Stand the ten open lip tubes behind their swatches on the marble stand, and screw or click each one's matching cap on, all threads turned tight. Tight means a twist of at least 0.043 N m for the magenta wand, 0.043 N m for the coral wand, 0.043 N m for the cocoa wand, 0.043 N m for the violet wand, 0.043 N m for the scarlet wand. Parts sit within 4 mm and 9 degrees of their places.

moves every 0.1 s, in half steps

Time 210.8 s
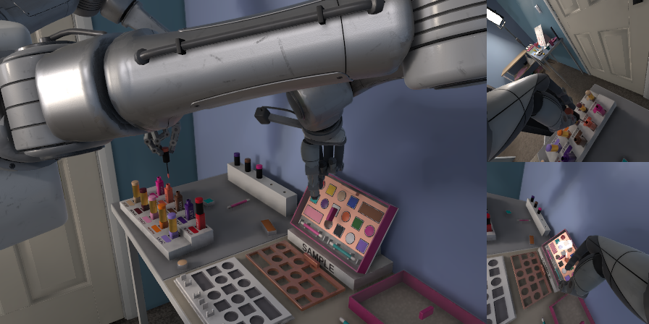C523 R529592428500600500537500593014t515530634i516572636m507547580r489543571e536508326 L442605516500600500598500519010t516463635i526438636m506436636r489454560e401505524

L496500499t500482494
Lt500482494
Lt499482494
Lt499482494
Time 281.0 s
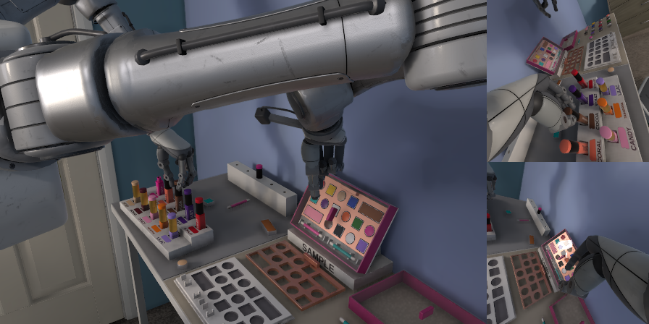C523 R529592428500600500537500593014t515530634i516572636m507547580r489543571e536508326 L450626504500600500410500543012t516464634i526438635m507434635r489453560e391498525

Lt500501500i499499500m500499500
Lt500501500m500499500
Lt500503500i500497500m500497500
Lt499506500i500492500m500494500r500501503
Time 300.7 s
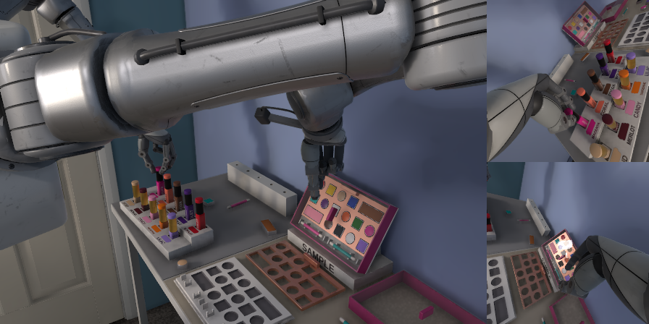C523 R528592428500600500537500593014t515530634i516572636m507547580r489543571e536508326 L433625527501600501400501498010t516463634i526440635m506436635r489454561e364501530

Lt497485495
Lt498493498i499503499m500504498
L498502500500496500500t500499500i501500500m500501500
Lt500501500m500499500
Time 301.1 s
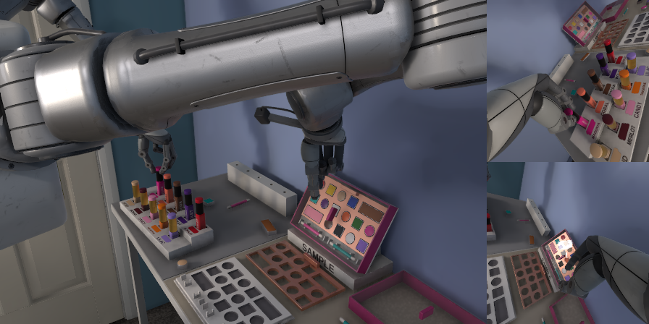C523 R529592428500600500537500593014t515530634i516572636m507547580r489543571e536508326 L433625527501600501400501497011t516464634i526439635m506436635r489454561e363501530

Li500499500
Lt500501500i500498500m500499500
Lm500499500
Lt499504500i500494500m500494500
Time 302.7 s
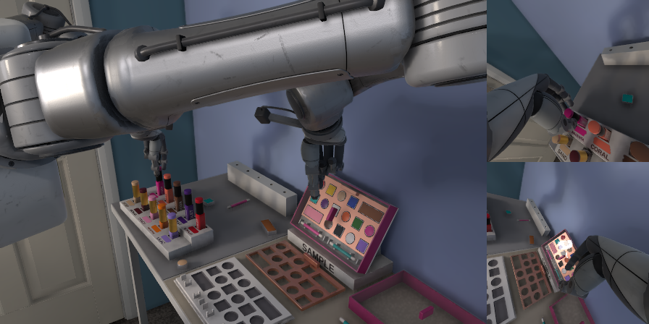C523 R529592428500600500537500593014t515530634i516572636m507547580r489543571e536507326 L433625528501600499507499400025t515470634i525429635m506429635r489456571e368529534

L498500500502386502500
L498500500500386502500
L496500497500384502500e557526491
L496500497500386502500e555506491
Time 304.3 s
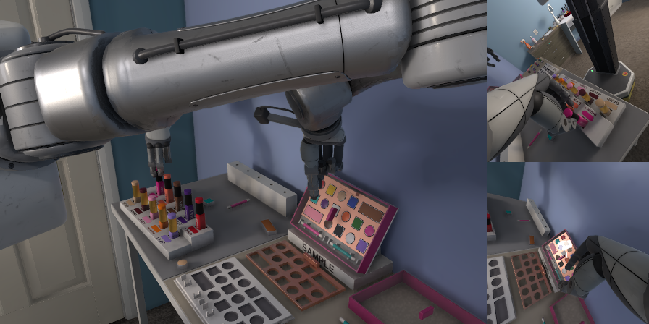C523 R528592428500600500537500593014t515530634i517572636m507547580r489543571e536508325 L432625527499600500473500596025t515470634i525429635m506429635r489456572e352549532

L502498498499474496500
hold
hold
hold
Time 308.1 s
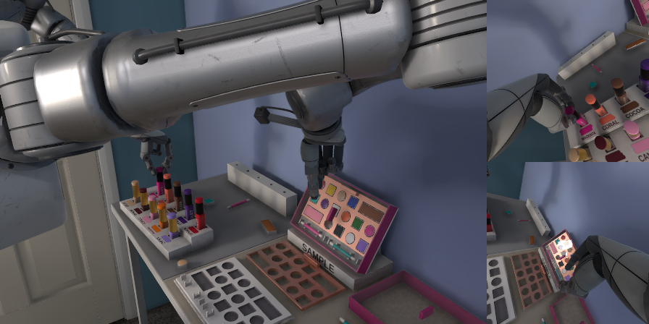C523 R528592428500600500537500593014t515530634i516572636m507547580r489543571e536508326 L433626526499600501415500447010t516463634i526435635m507438635r489453560e356513532

L496498501498580498500t501486495e485472493
L498498502498556498500t501486496e509476496
L500498502498530498500t501486496
Lt501486496m500506498
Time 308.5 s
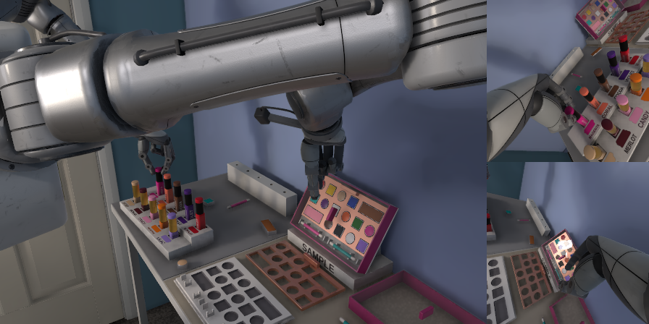C523 R529592428500600500537500593014t515530634i516572636m507547580r489543571e536508326 L433626527501600501402501480010t516463634i526435635m507438635r489453560e355508531

Lt501485495
Lt501485495
Lt500489497i498507498m500505498
L500498498500498500500t500496499i499503499m500502499
L500498498500496500500t500501500i500499500m500499500
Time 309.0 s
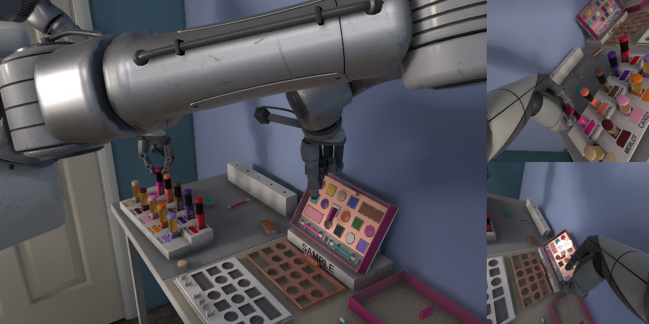C523 R528592428500600500537500593014t515530634i516572636m507547580r489543571e536508326 L433625527501600501402501479011t516463634i526435636m507438635r489453560e355508531

hold
Lt500501500i500499500m500499500
Li500499500m500499500
Lt500503500i500497500m500497500
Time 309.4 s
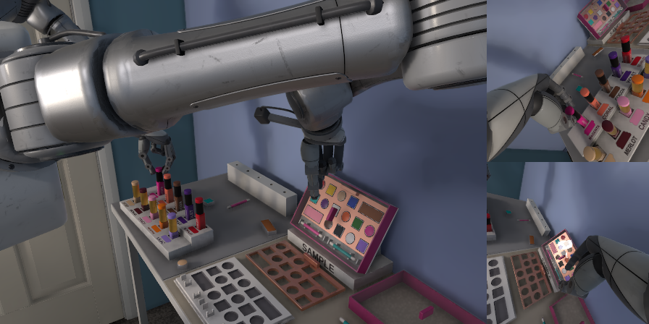C523 R528592428500600500537500593014t515530634i517572636m507547580r489543571e536508326 L433625527501600501402501478015t516465634i526433636m507436635r489453560e354508531

Lt499506500i500495500m500491500r500501503
L498498498500498500500r500503506
L498498498500480500500t500503500i500498500m500495500r500503507
L498500498498460502500r500502507
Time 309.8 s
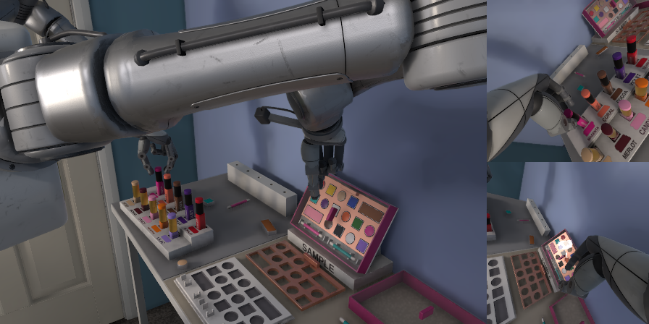C523 R529592428500600500537500593014t515530634i516572636m507547580r489543571e536508326 L433625527500600500405500468026t515470634i526428636m507428635r489456567e352510531

L496500499500432500500r500501505
L498498498500410500500e502558511
L500496500502398498500r500500502
L502498498502394500500e575546513
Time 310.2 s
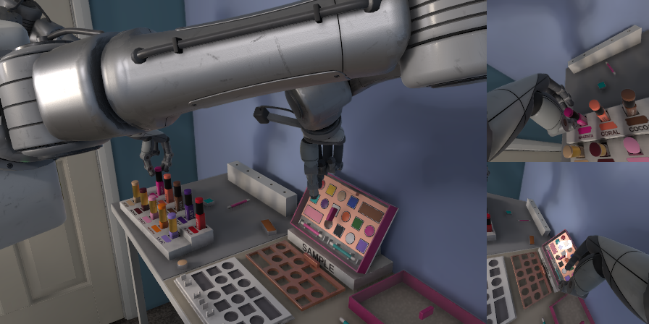C523 R528592428500600500537500593014t515530634i517572636m507547580r489543571e536508326 L433625527500600499447500415026t515470634i526428636m507428635r489457571e352521533

L503500496502392500500
L503498496502392500500
L500498498502392502500
L498500498500390502500
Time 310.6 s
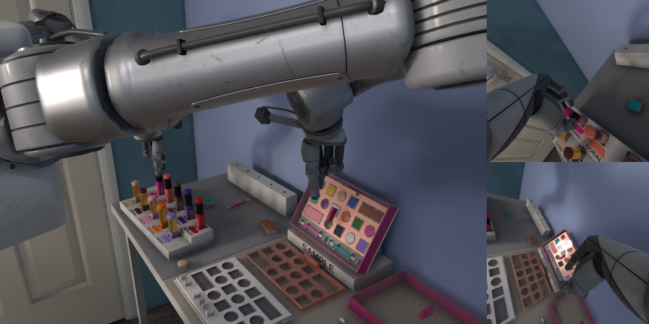C523 R529592428500600500537500593014t515530634i516572636m507547580r489543571e536508326 L433625527501600500525499403026t515470634i526428636m507428635r489457571e369532534

L500500498500390502500
L500500500500390502500e563532490
L500500500500390502500e561508490
L498500500500390502500e549500492
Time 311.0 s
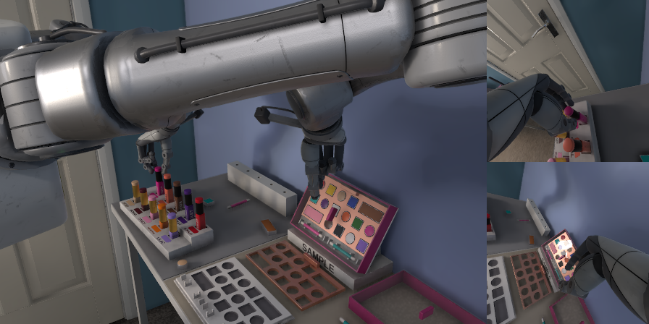C523 R529592428500600500537500593014t515530634i516572636m507547580r489543571e536508326 L433625527500600500583500444026t515470634i526428636m507428635r489457571e382538533

L500498500500390500500e536502493
L500498500500390500500
L500498502500390498500
L495500503500390498500
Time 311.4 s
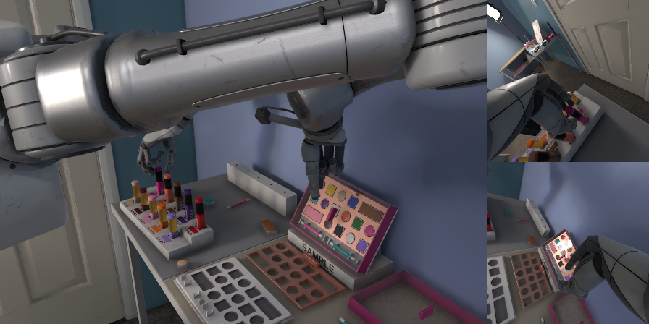C523 R529592428500600500537500593014t515530634i516572636m507547580r489543571e536508326 L434625527500600501597500523026t515470634i526428636m507428635r489457571e384541532

L495500503498390498500
L498500502498390498500
L498500502498390498500
L498500500500390498500
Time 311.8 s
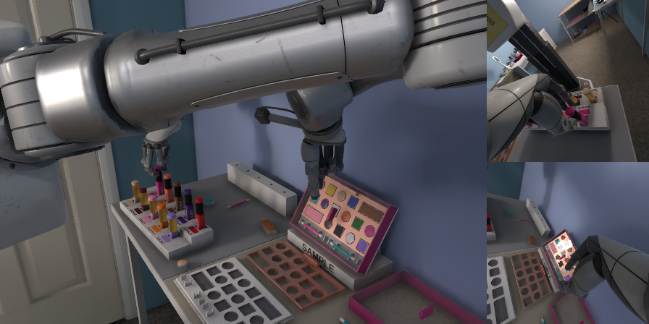C523 R529592428500600500537500593014t515530634i516572636m507547580r489543571e536508326 L433625527500600500540500592026t515470634i526428636m507428635r489457571e372547533

L498500500500390498500
L498498502498392498500
L498498502498412498500
L498498500501436496500
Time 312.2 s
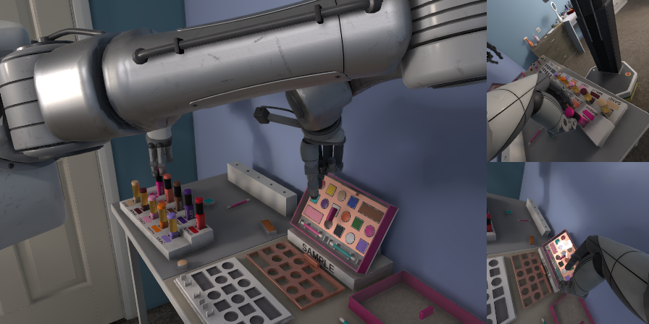C523 R528592428500600500537500593014t515530634i517572636m507547580r489543571e536508325 L433625527499600500471500596026t515470634i526428636m507428635r489457571e354549532

L500498500501466496500
hold
hold
hold
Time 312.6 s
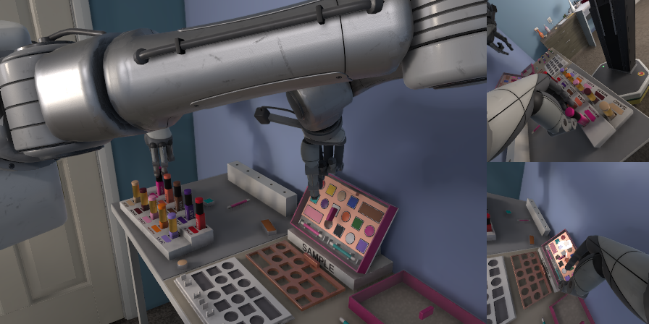C523 R528592428500600500537500593014t515530634i517572636m507547580r489543571e536508326 L433625527500600500462500592026t515470634i526428636m507428635r489457571e349548532

L498498500500498500500t500499500i500503500m500501500
L498498502500496500500t501496500i500506500m500505500
hold
L500500500500502500500t501496500i500506499m500505500
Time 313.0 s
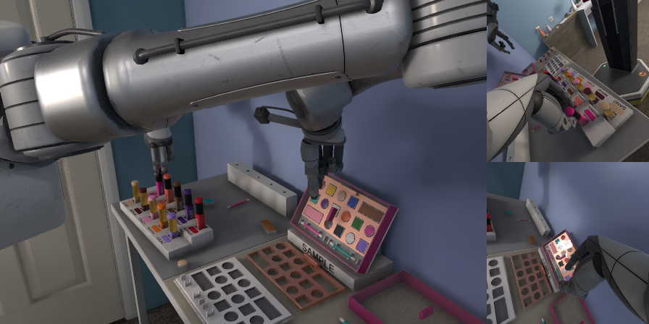C523 R528592428500600500537500593014t515530634i516572636m507547580r489543571e536508326 L433625528500600500460500592018t516467634i526434636m507433635r489457571e349548532

Lt501497500i500506499m500505500
L498498498500504500500t500497500i500506500m500505500
L498498498500524500500t500501500i499500500m500505500
L498498498500548500500m500505500
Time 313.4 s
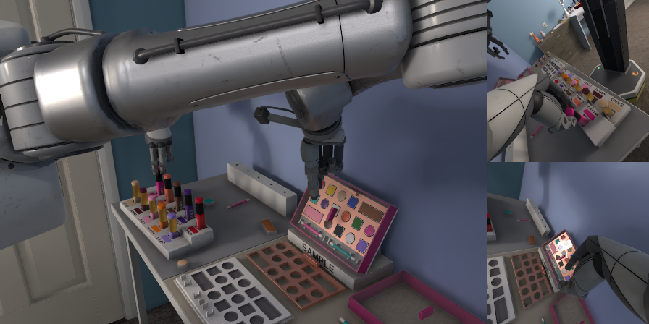C523 R528592428500600500537500593014t515530634i517572636m507547580r489543571e536508326 L433625528500600500468500595013t516467634i526437636m507437635r489457571e351549532

L500500500502576500500t500495499i499504499m500501499
L502500500502598500500t501487497i499508498m500502498r500500498
L502498498500608500500t502481494i499510497m499504497r500500497
L500498498502610502500t502482494i498511496m499505497r500500497
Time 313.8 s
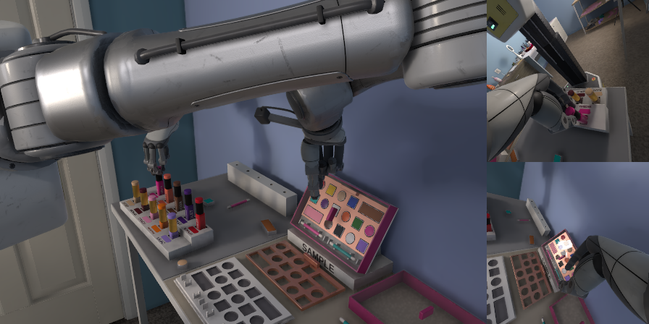C523 R529592428500600500537500593014t515530634i517572636m507547580r489543571e536508326 L433626528501600499543500590010t516464634i527436636m506440634r489457569e368549533

L500498498502610502500t502483495r500500497
L500496498502612502500t501484495i497513496m500503499r500500497
L500496498502610500500t501484495r500500497
L500498498502610500500t501484495i497514495r500500497
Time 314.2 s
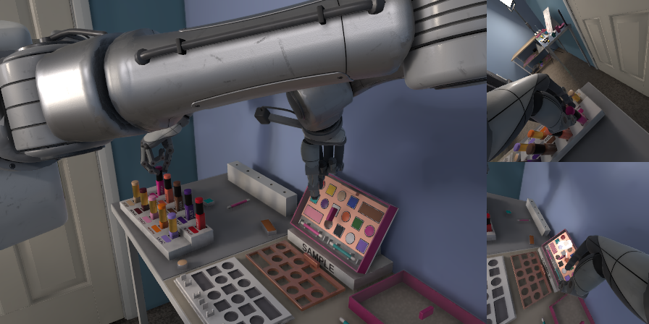C523 R529592428500600500537500593014t515530634i517572636m507547580r489543571e536508326 L434626528501600499596499529009t516464634i527436636m506441634r489457566e381544532

L498498498502612500500t501484495r500499497
L498498498502612500500t501484495r500499497e525458499
L498498498502612500500t501484495m500502500r500499497
L498498498502610500500t501484495r500499498
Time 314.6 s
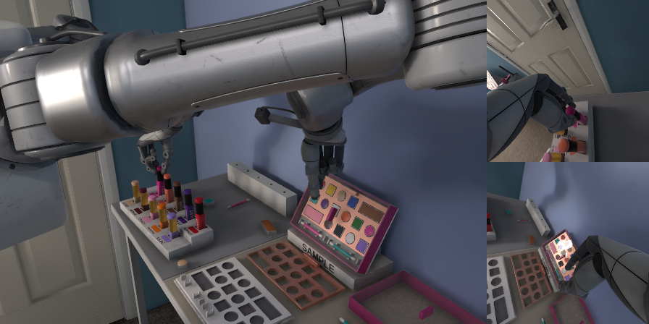C523 R529592428500600500537500593014t515530634i516572636m507547580r489543571e536508326 L434626527501600500585499447009t516464634i527436636m506441634r489455562e384535532

L498498500502610500500t501484495
L498498500502610500500t501484495i496514495r500499499
L498498498500610500500t501484495m500501499r499499499
L498498498500608500500t501484495
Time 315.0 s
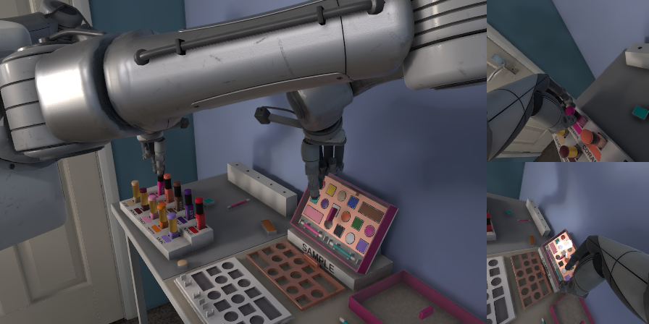C523 R529592428500600500537500593014t515530634i517572636m507547580r489543571e536508326 L434626527500600500528500404009t516464634i527436636m506441634r489454561e377526534

L496498499500608500500t501484495
L496498499500608500500t501484495r500499500e425458499
L496498499500608498500t501484495m500501500
L496498499498608498500t501484495
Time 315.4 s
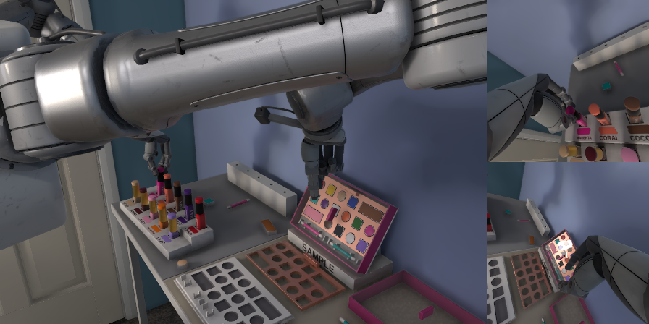C523 R528592428500600500537500593014t515530634i516572636m507547580r489543571e536508326 L434626527499600500448500415009t516463634i526436636m506441634r489453560e361517533

L496498501498604498500t501485495i497515494
L496500501498602500500t501485495e473458491
L498500498498602500500t501485495i497516494
L502498500499598496500t501485495m501499501
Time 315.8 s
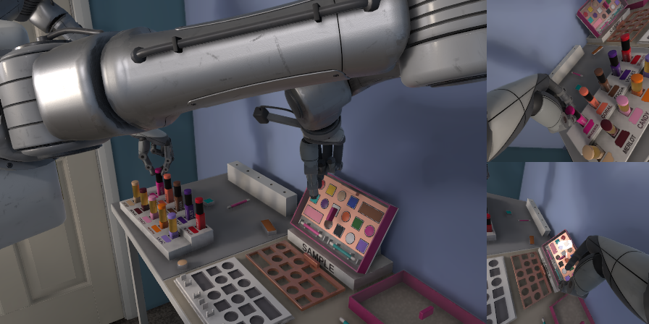C523 R528592428500600500537500593014t515530634i516572636m507547580r489543571e536508326 L433626527500600501401500486008t516463634i527436636m506444633r489453560e357507531

L501496504498580498500t501485495m501497502
L500496502498560502500t501485495
L500496500500532502500t501485495
L498496500500510500500t501485495m500499500
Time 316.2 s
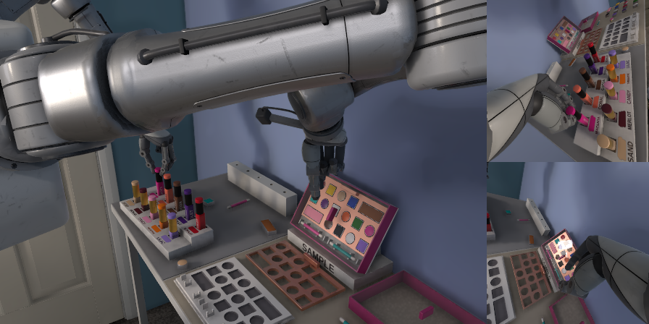C523 R529592428500600500537500593014t515530634i516572636m507547580r489543571e536508326 L433626528500600500403500523009t516464634i527436636m507441635r489453560e374497528

Lt501484495i496516494
Lt501484495
Lt501484495
L500498498500488502500t500491497i499509497
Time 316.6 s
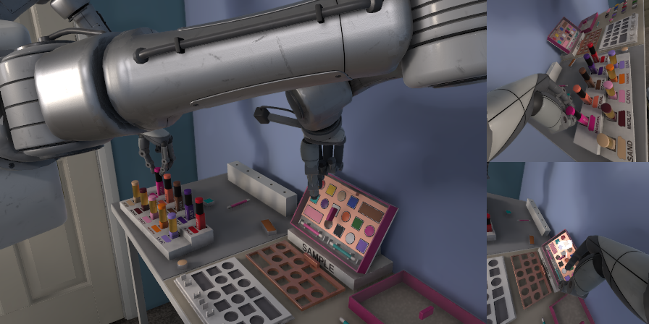C523 R528592428500600500537500593014t515530634i516572636m507547580r489543571e536508326 L433626528500600500402500522010t516464634i525436636m507441635r489453560e375497528

L500498498500462500500t500499500i501501500
L498498498500456500500t500500499i501499500m500499500
L494496499500474500500t500500499
L496498499t500500499i500499500m500498500
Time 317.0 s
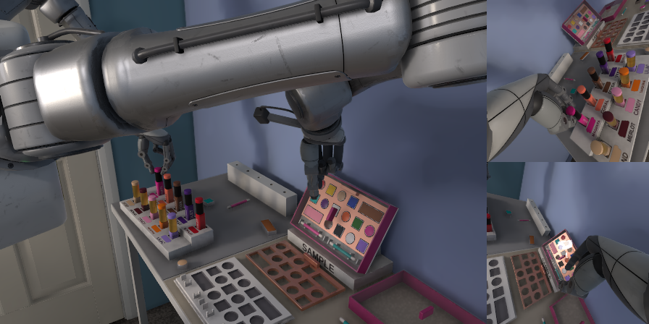C523 R528592428500600500537500593014t515530634i517572636m507547580r489543571e536508326 L433626528500600500400500498013t516466634i527434636m507440635r489453560e366500530

Lt500501500i499499500m500498500
Lt499504500i499495499m500495500
Lt499508501i499491499m500489501r500502505
L498498498500492500500t498510500i500490499m500487500r501503507
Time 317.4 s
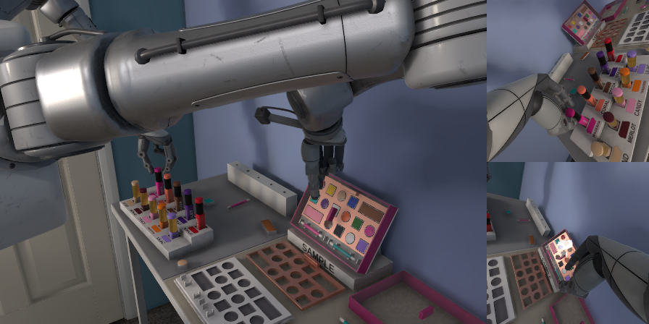C523 R529592428500600500537500593014t515530634i516572636m507547580r489543571e536508326 L433626528500600500400500498025t515471634i526428636m507432635r489454563e366501530

L498498498500474500500t498511501i500490500m500486501r501503507
L496492499500468500500t498511500i500491500m500488500r500501506
L496476499500480498500i500493500m500491500
L498452498t499503500m500495500r500500503
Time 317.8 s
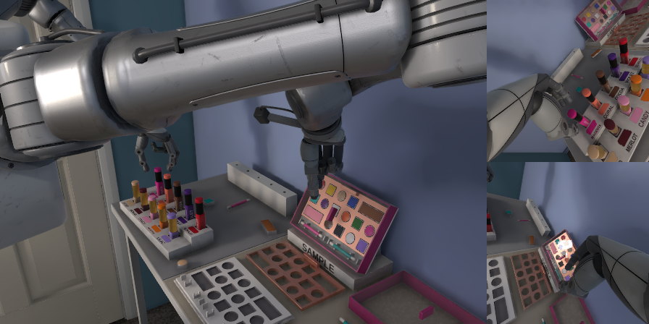C523 R528592428500600500537500593014t515530634i517572636m507547580r489543571e536508326 L433622528500600500402500481049t513482634i526417635m507418635r489456570e357504530

L499420496500498500500
L497408495500496500500
L493420493500492500500
L489436494500488500500e478456477
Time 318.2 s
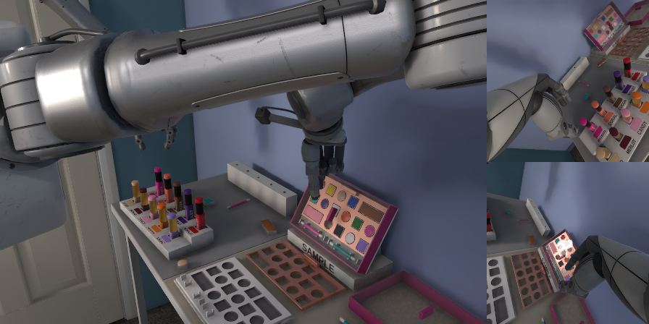C523 R529592428500600500537500593014t515530634i516572636m507547580r489543571e536508326 L433607527501600500403501478050t513482634i526416635m507417635r489456571e356487524

L486442491500482502500e440490486
L477446485500474502500e414518491
L465456472498458500500e405540493
L459466469500446500500e423546497
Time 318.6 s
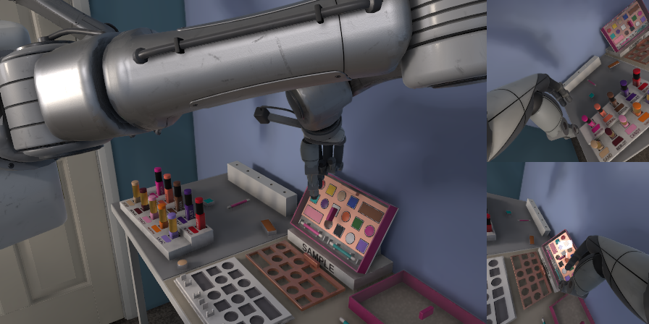C523 R528592428500600500537500593014t515530634i517572636m507547580r489543571e536508326 L426594523500600499412500452050t513482634i526416635m507417635r489456571e338490521

L457480469500440500500
L461492472500444500500
L474500478502458500500
L484504487502474500500
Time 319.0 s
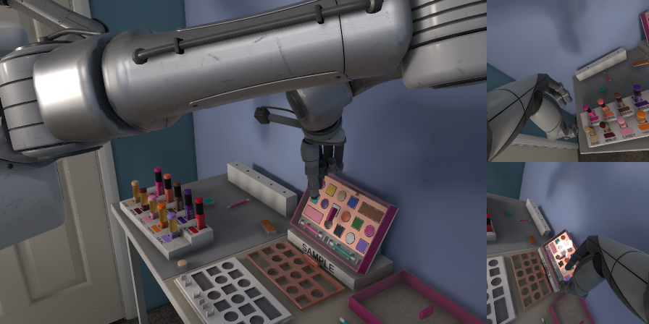C523 R528592428500600500537500593014t515530634i516572636m507547580r489543571e536508326 L419593518501600500435501424050t513482634i526416635m507417635r489456571e332494521

L491506494
L496506497500498502500
hold
hold
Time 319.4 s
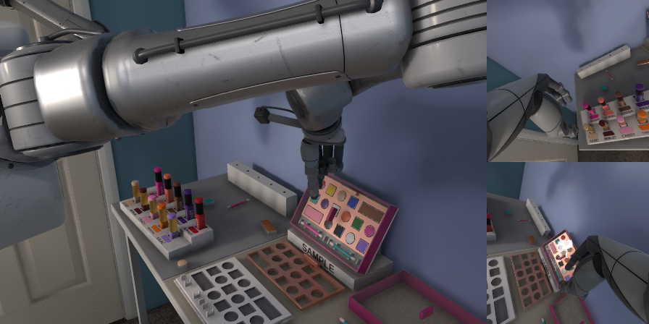C523 R528592428500600500537500593014t515530634i516572636m507547580r489543571e536508326 L419594517500600500437500423050t513482634i526416635m507417635r489456571e334495522

hold
hold
hold
hold
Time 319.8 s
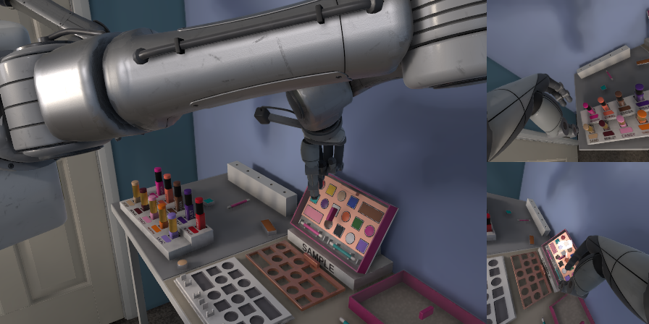C523 R528592428500600500537500593014t515530634i516572636m507547580r489543571e536508326 L419594517500600500437500423050t513482634i526416635m507417635r489456571e334495522

hold
hold
hold
hold
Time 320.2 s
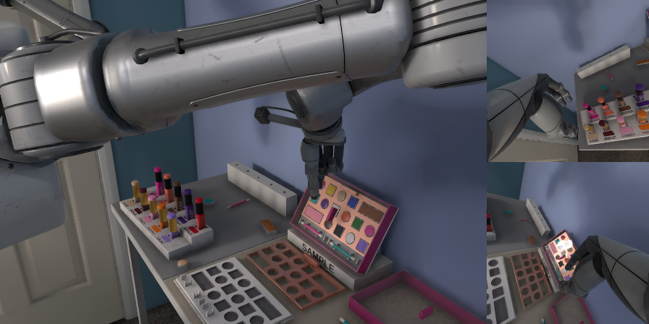C523 R528592428500600500537500593014t515530634i517572636m507547580r489543571e536508326 L419594517500600500437500423050t513482634i526416635m507417635r489456571e334495522

done
